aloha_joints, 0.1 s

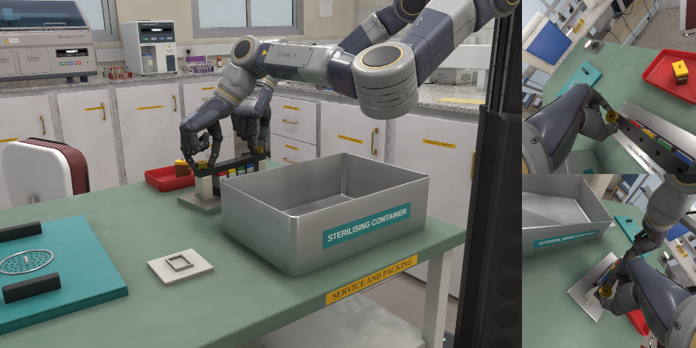R joints 15 55 -71 81 55 -64 -5, 504 67 97, 0 0 -100, 48 87 0, 12, tips 13 26 124, 15 64 126, 7 44 68, -10 40 61, -21 40 54. L joints 34 63 -80 80 29 -75 61, 615 181 96, 0 0 -100, -96 -27 0, 11, tips 16 -28 124, 15 -64 125, 7 -44 68, -10 -40 60, -21 -39 55. Torso joints 674. Base. Camera 464 1079 347, 3 -95 -30, -100 -2 -3
[0.598, 1.095, -1.395, 1.390, 0.513, -1.303, 1.059, 0.12, 0.016, -0.028, 0.124, 0.015, -0.064, 0.125, 0.007, -0.044, 0.068, -0.010, -0.040, 0.060, -0.021, -0.039, 0.055, 0.268, 0.967, -1.235, 1.422, 0.962, -1.111, -0.089, 0.13, 0.013, 0.026, 0.124, 0.015, 0.064, 0.126, 0.007, 0.044, 0.068, -0.010, 0.040, 0.061, -0.021, 0.040, 0.054, 0.674, 0.000, 0.000, 0.000]

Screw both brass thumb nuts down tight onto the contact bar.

[0.692, 1.106, -1.413, 1.396, 0.691, -1.112, 0.692, 0.00, 0.015, -0.037, 0.122, 0.016, -0.055, 0.123, 0.007, -0.044, 0.065, -0.010, -0.041, 0.058, -0.021, -0.040, 0.053, 0.244, 0.917, -1.243, 1.512, 0.666, -1.175, 0.347, 0.00, 0.016, 0.036, 0.122, 0.016, 0.054, 0.123, 0.007, 0.044, 0.065, -0.010, 0.041, 0.058, -0.021, 0.040, 0.053, 0.675, 0.000, 0.000, 0.000]
